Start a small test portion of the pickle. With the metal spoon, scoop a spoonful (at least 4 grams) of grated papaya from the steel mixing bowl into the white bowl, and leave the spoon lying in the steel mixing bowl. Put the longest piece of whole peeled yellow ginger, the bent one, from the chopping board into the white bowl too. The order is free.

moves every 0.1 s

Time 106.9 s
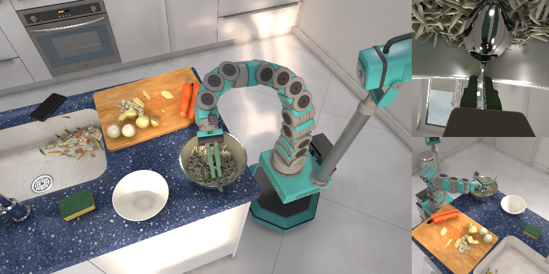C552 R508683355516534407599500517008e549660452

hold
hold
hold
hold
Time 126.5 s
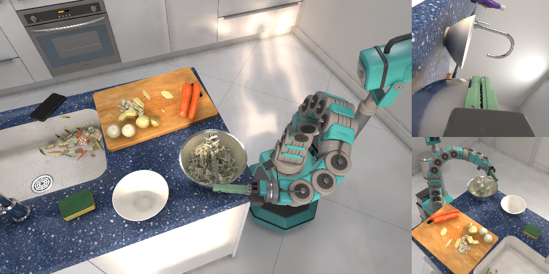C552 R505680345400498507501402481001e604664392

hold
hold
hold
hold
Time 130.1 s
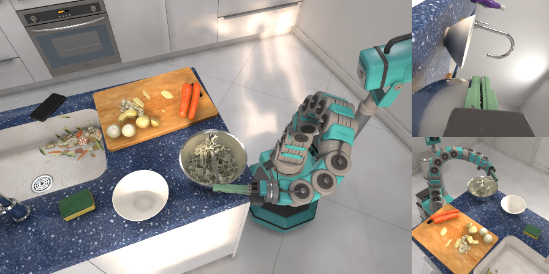C552 R505680345400498507501402482001e604664392

hold
hold
hold
hold
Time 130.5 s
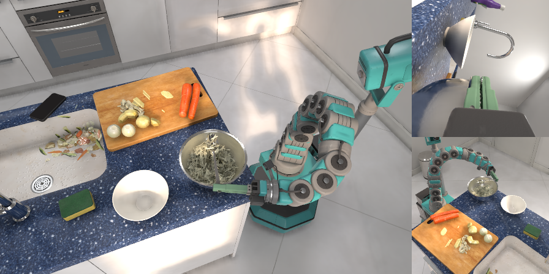C552 R505680345400498507501402482001e604664392

hold
R501498500497500500500
R502495500493500499500
R504492500486500497500
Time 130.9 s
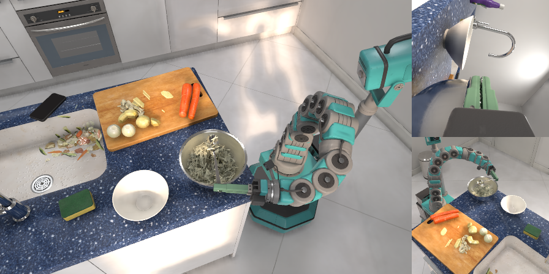C552 R506679345400500507499401489001e604664392

R505489500479500496500
R507487499474500496500
R507486498471500496500
R508484498469500495500
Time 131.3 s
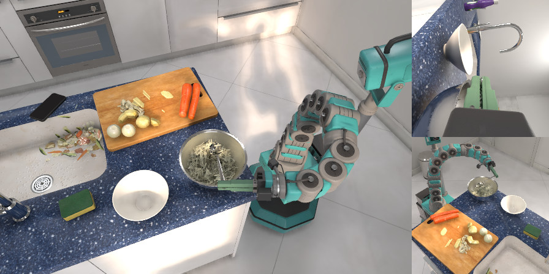C552 R509673344401510505492405530001e604659395

R508484498469500495500e498489511
R508485498470500495500
R508485497471499496500
R507489499475499497500
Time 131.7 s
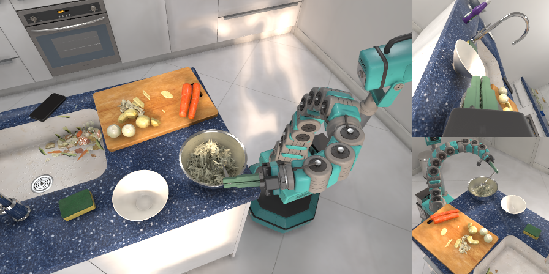C552 R513667342402518498486428568001e604655400

R505496501481500497500
R502505504488500498500
R500511506494500499500
R499514507499500500500
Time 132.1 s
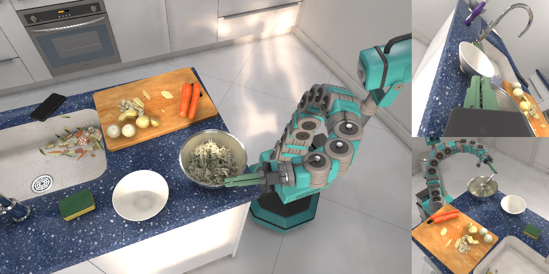C552 R513670344402520495484440578001e605654403

R499514506502500500500
R499513506504500500500
R499511507504500500500e497502503
R499508507504500500500e497502503
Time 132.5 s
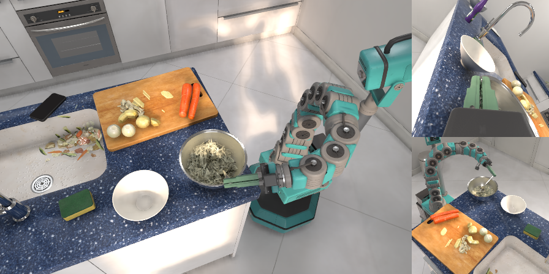C552 R513675346402519496484436575001e605655405

R499506507504500499500
R499505507504501500500
R499504507504501500500
R499503507503500500500
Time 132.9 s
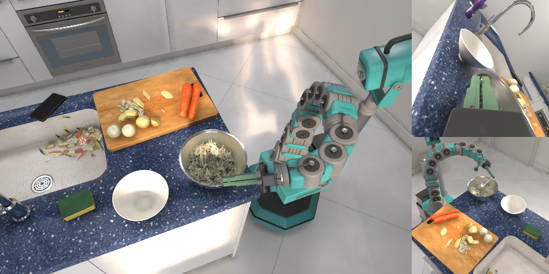C552 R512677349402519498485431571001e605656406

R499502507503500500500
R499501507503500500500
R499500506503500500500
R499499506503500500500
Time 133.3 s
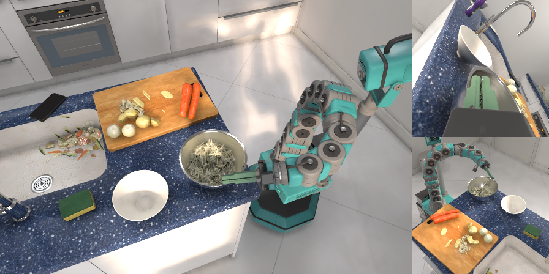C552 R512678351402519498485428568001e605656408

R499499506503500500500
R500499505503500499500
R500500504503499499500
R500500503503498499500
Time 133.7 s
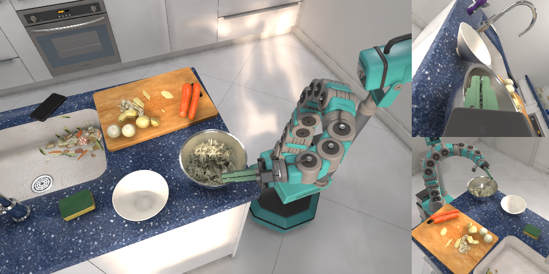C552 R512678352402520497483425564001e605656409

R499499504503499498500
R499499503503499498500
R500500502503499499500
R501500501503499499500
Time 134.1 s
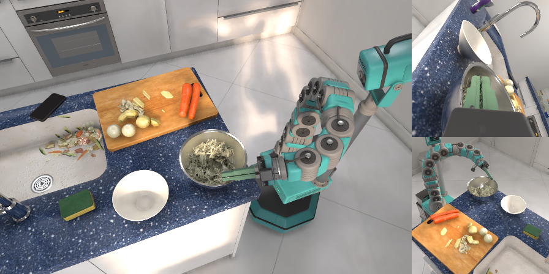C552 R512678353403522496480423561001e604655411

R500500501503499499500
hold
hold
hold
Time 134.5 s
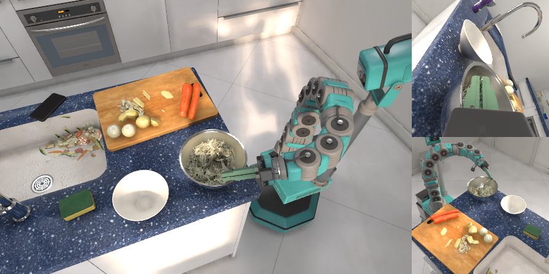C552 R512678353403523496479422559001e604655412

R500499501502499500500
R500499501503499499500
R500499501503499499500
R500500501503499500500
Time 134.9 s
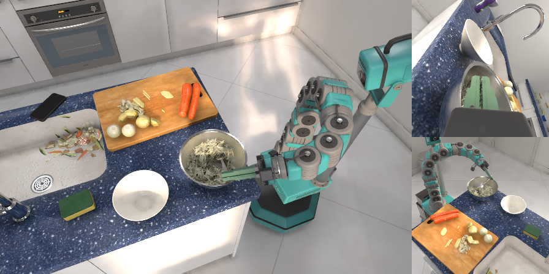C552 R512678353403524496478420556001e603654412

R500500501503499500500
R500499500503500500500
R500499500503500500500
R500499500503500501500
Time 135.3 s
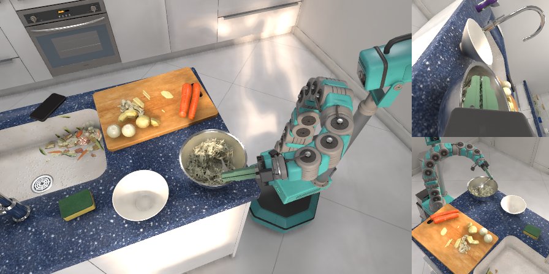C552 R512678353403524496478418553001e603654412

R500499500503500501500
R500500500503500501500
R500499500503500501500
R500499501503500500500
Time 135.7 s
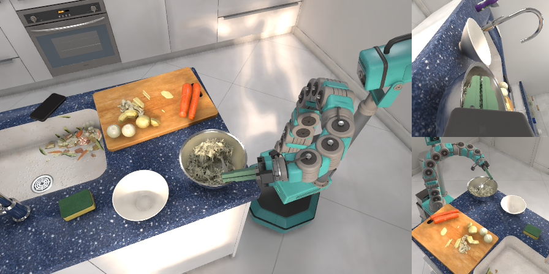C552 R512678352403523497479415549001e603655411

R500499500503500500500
R500499500503500501500
R500499500503500501500
R500499501504500501500
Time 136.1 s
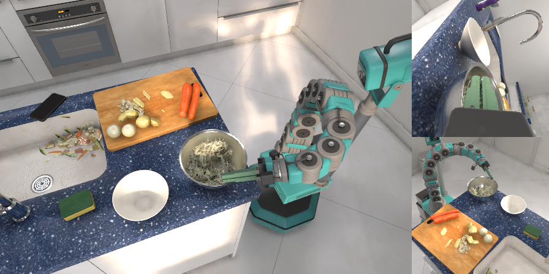C552 R512678352403522498479413545001e603655410

R500499501504500501500
R500499500503500500500
R500499500503500500500
R500499500504500501500
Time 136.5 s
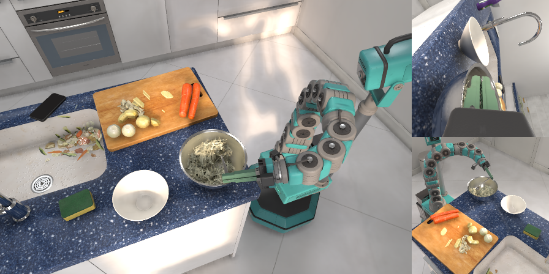C552 R512678352402522499480411540001e603655408

R500499500504500502500
R500499499505501503500
R500499499505501503500
R500499498506501503500e500503492
